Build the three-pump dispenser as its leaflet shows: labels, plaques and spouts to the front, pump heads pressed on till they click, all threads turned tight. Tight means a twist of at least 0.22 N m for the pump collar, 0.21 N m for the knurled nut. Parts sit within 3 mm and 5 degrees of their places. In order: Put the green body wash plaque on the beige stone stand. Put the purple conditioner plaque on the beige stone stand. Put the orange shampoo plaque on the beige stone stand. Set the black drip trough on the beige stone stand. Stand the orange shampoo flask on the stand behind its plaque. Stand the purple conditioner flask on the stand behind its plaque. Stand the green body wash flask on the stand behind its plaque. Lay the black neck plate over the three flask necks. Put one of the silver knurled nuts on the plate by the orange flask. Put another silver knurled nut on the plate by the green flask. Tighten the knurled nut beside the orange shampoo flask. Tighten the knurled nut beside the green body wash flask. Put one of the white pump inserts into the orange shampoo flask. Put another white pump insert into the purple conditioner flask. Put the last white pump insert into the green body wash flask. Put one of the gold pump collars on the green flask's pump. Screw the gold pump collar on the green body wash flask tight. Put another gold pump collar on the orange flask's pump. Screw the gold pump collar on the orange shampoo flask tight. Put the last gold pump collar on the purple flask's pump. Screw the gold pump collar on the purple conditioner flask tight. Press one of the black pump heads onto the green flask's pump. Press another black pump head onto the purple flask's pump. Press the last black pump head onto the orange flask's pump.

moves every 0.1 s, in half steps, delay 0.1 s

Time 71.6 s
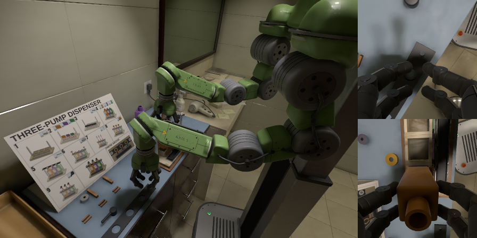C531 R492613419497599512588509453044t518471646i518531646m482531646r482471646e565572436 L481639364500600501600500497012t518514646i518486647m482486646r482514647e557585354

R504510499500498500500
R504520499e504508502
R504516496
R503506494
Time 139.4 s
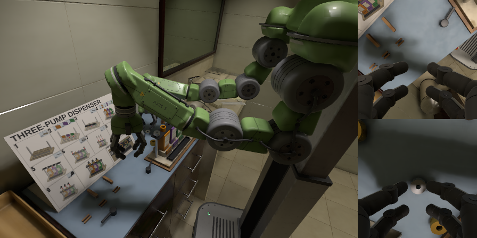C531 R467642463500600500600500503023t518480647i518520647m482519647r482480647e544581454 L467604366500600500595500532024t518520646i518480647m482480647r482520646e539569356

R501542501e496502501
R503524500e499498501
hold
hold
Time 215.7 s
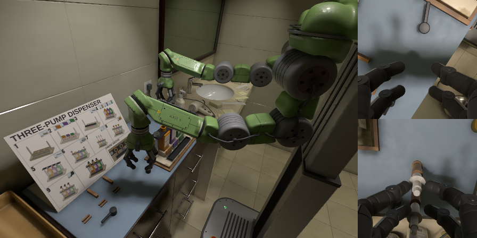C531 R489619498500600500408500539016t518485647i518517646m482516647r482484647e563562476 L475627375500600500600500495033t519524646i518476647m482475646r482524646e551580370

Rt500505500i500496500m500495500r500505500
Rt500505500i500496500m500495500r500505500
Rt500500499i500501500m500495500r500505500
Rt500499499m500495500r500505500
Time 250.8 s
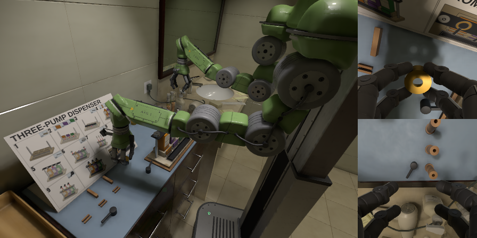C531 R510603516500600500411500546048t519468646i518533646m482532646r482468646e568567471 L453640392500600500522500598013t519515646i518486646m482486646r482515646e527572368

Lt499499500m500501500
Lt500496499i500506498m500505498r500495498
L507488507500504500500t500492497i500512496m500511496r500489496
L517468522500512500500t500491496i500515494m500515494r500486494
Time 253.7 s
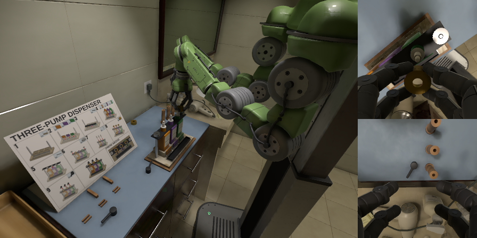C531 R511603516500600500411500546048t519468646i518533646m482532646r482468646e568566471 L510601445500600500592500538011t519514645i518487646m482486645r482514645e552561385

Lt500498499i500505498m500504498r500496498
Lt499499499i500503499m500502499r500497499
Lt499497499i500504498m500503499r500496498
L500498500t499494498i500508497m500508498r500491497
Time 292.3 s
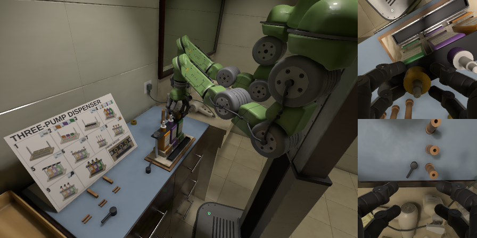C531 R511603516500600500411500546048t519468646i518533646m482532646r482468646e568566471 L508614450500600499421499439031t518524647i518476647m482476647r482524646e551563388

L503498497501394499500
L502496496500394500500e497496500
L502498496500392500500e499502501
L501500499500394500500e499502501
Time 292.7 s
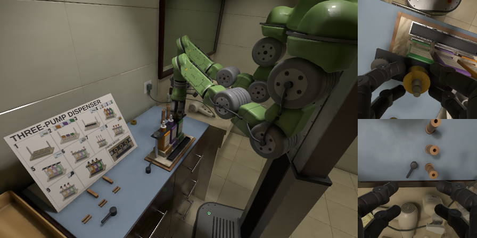C531 R511603516500600500411500546048t519468646i518533646m482532646r482468646e568566471 L508613450501600499489499401031t518524647i518476647m482476647r482524646e551563387

L500500497500394500500e499500501
L502498496500394500500e499500499
L503498497501400501500e500504500
L503498497501438501500
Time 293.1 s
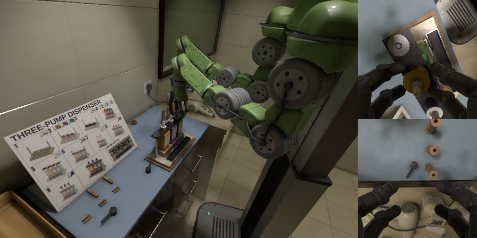C531 R511603516500600500411500546048t519468646i518533646m482532646r482468646e568566471 L508613450501600500563499422031t518524647i518476647m482476647r482524646e551563387

L502498496500478500500
L500498497
hold
Lt500497500i500503500m500503500r500498500
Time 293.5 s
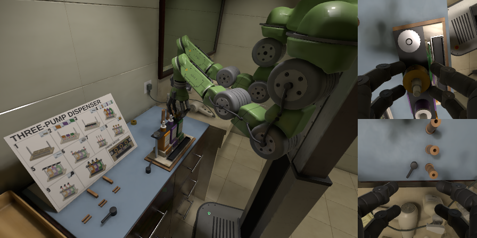C531 R511603516500600500411500546048t519468646i518533646m482532646r482468646e568566471 L508613450501600500576499435031t518524647i518476647m482476647r482524646e551563387

L503498497500502500500t500495500i500505500m500505500r500495500
L503498497500504500500t500495500i500505500m500505500
L503498497500506500500t500495500i500505500m500505500r500495500
L501498499501512501500t500496500i500504500m500504500r500495500
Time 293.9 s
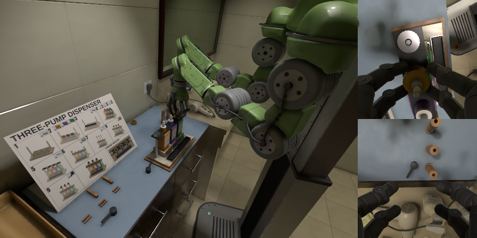C531 R511603516500600500411500546048t519468646i518533646m482532646r482468646e568566471 L508613450501600500575499434022t518519646i518481647m482481647r482520646e551563387

L500500497501546501500t500496498i500507497m500507497r500494498
L502500496500584500500t500488494i500520491m500520491r500481492
L502500496500602500500t500480490i500529484m500529484r500472485
L503498497500606500500t500481490i500531483m500529484r500473485
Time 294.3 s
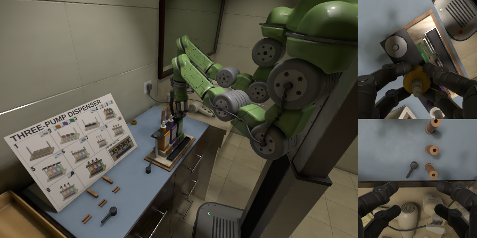C531 R510603516500600500411500546048t519468646i518533646m482532646r482468646e568566471 L508614450500600500540500408012t519514645i518485645m482486645r482513645e551565387

L503496497500608500500t500480490i500532482m500530483r500472484
L503496497500608500500
L504496496500606500500i500531483
L504496496500606500500i500530483m500529484
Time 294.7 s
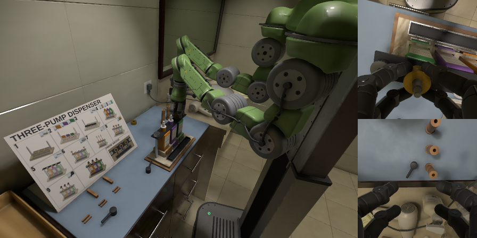C531 R510603516500600500411500546048t519468646i518533646m482532646r482468646e568566471 L508614450500600499462500407010t519512644i518486645m482487644r482513644e550569388

L504496496500606500500t499482491i500530484m500528485r500473485
L504496496500606500500e500504503
L504496496500608500500t499483492i500529485m500527486r500474486
L503496494500600500500e499500501
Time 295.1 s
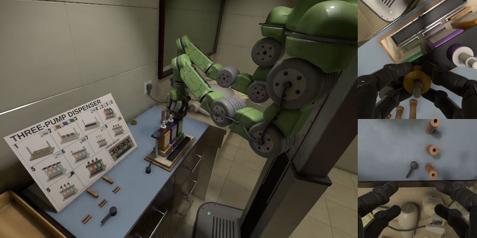C531 R510603516500600500411500546048t519468646i518533646m482532646r482468646e568566471 L508614450500600499412500453010t519512644i518486645m482487645r482513644e550572389

L503496494500562500500t499484492i500527486m500525487r500475487
L503496494500522500500i500526486m500524487r500476487
Lt499485493i501524488m501523489r501477489
Lm501522489r501478489
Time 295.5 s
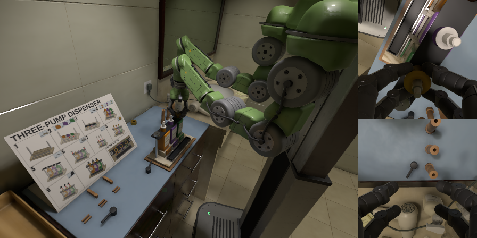C531 R511603516500600500411500546048t519468646i518533646m482532646r482468646e568566471 L508614450500600499400500500010t519513645i518487645m482488645r482513644e550572389

L503496494500506500500t499482491i501528485m501526486r501473486
L502496496500538500500t499473484i501540473m501538474r501461474
L502496496501566501500t499472483i501541472m501539473r501460472e497502503
L503496494501550501500i501540472m501539473r501461472
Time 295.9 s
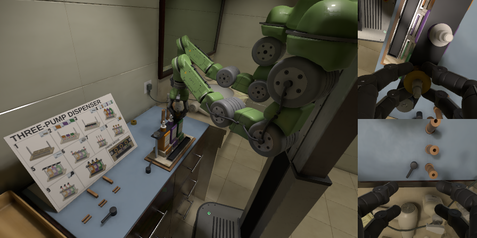C531 R511603516500600500411500546048t519468646i518533646m482532646r482468646e568566471 L508614450500600499402500519009t519512644i518487645m482488645r482513644e550573389

Li501540472m501539473
Lt498474484r500461473
Lt497483489i500537475m500536475r500462475
L500496497499506501500t497489493i500531481m500531481r500467481
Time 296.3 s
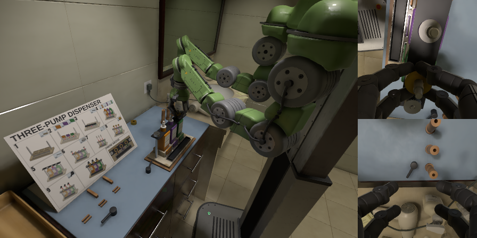C531 R511603516500600500411500546048t519468646i518533646m482532646r482468646e568566471 L508614450499600500406499534000t521504641i518488645m482489644r482514645e550573388

L500496497499538501500t497491494i500528483m500528483r500470483e497494506
L499496496499566499500t497492495i500526485m500526485r500472485
L500496497499550499500t497493496i500525486m500524486r500473486
Lr500474486
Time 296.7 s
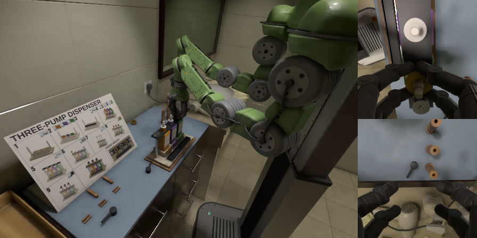C531 R511603516500600500411500546048t519468646i518533646m482532646r482468646e568566471 L508614450500600500421500561000t521504641i518489645m482489644r482514645e550573389

Lt497493496i500524487m500524487r500474487
L500496497500500500500m500523487
hold
Lt497494497i500523488m500522488r500475488
L499496499500506500500
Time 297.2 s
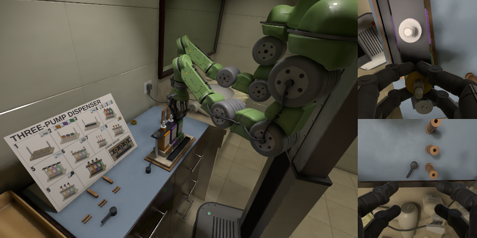C531 R511603516500600500411500546048t519468646i518533646m482532646r482468646e568566471 L508614450499600500423499564000t521505641i518489645m482489644r482515645e550574389

L499496499500538500500i500522488r500476488
L500496497500566500500t497495497i500521489m500521489
L499496499500550500500i500520489m500520489r500477489
Li500520490m500519490r500478490
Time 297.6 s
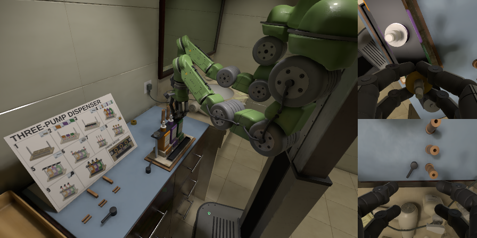C531 R511603516500600500411500546048t519468646i518533646m482532646r482468646e568566471 L508614450499600500446499584000t521505642i518489645m482489645r482515645e550575389

Lt497496498i500519490
L501496499500500500500
Le500476500
L500496500
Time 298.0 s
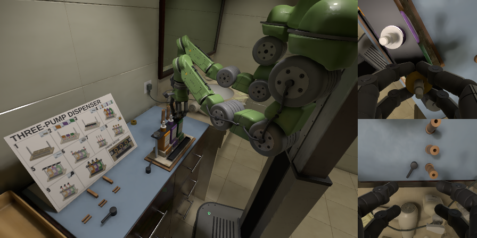C531 R511603516500600500411500546048t519468646i518533646m482532646r482468646e568566471 L508614450499600500449499586000t521505642i518489645m482489645r482515645e550575389

Lm500519490r500479490
L501496499500504500500t497497498i500518491m500518491
L500496500500538500500
L500496500499566499500
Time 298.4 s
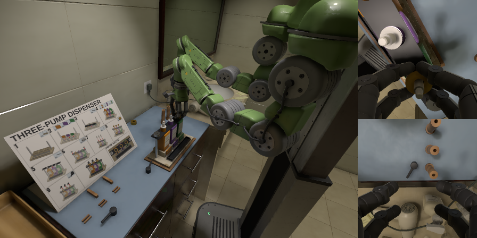C531 R511603515500600500411500546048t519468646i518533646m482532646r482468646e568566471 L508614450499600500451499587000t521505642i518489645m482489645r482515645e550575389

L501496499499550499500
L503496500500520500500t498496498i500519490m500520490r500478490
L503496500t498495497i500520489m500520489r500477489
hold
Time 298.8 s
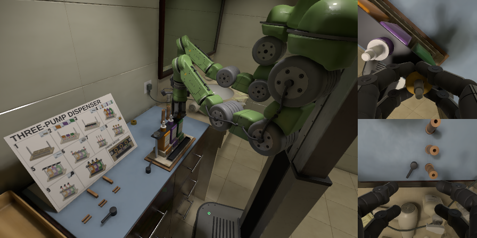C531 R510603516500600500411500546048t519468646i518533646m482532646r482468646e568566471 L508614450499600500482500598000t521504641i518489645m482489645r482515645e550576389

L503496500500506500500
L503496500500538500500e497496503
L503496500500568500500i500521489m500521489r500476489
L503494500500552500500i500522488m500522488r500475487
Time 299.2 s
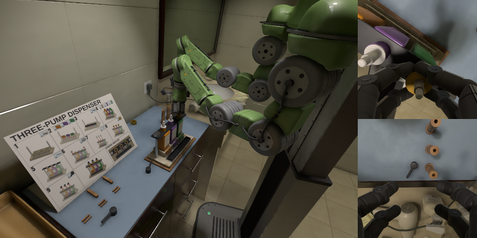C531 R510603515500600500411500546048t519468646i518533646m482532646r482468646e568566471 L508614450499600500500500600000t521503641i518489645m482489644r482516645e550576389

L503494500500522500500m500521489r500475488
Lt497499500i500520490m500518490r500476489
Lt497501501i500519491m500517491r500477490
L503496503500506500500t497502501i500517492m500514492r500479491
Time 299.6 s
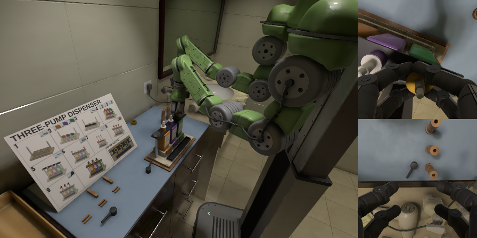C531 R511603515500600500411500546048t519468646i518533646m482532646r482468646e568566471 L508614449500600501516500599000t522501640i518488645m482491644r482516645e550577389

L504496502500524500500t497503501i500516492m500513493r500481492
L503496500500542500500t497505502i500514493m500512494r500483493
L503496503500532500500i500513494m500510495
L503496503500514500500t496507504m500508496r500485494
